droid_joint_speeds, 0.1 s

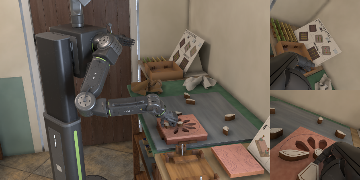R joints -50 9 61 119 72 -58 -4, 176 -491 62, 24 32 -92, 79 -61 0, 31, tips 13 10 105, 13 69 105, 5 37 58, -9 34 50, -19 34 46. L joints 25 39 -19 125 -137 55 -69, 539 110 323, 34 -93 -15, -87 -37 33, 81, tips 13 10 103, 18 -89 104, 3 -89 105, -11 -90 102, -24 -88 86. Torso joints 787. Base. Camera -930 -1348 811, 66 65 -38, 69 -72 -3

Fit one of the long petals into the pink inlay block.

[-0.12, 0.06, 0.18, 0.23, 0.08, -0.14, 0.23, 0.61, 0.000, 0.000, 0.000, 0.000, 0.000, 0.000, 0.000, -0.002, 0.010, 0.000, 0.000, 0.000, -0.011, 0.011, -0.005, 0.00, 0.00, 0.00, 0.00, 0.00, 0.00, 0.00, 0.00, 0.000, 0.000, 0.000, 0.000, 0.000, 0.000, 0.000, 0.000, 0.000, 0.000, 0.000, 0.000, 0.000, 0.000, 0.000, 0.000, 0.000, 0.000, 0.00]
